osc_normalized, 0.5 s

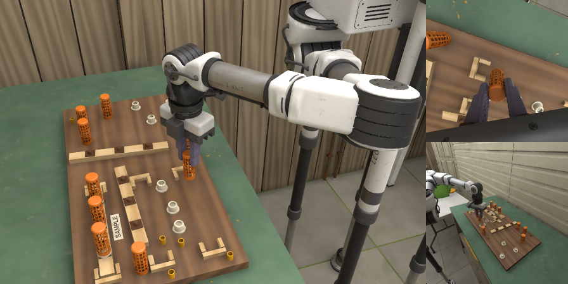R 544 53 102, 0 0 -100, -53 85 0, 24. Base. Camera 708 753 702, -24 -75 -62, -95 30 0

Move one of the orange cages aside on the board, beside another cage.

[0.084, -0.483, -0.055, -0.004, -0.002, 0.367, 0.65, 0.000, 0.000, 0.000]
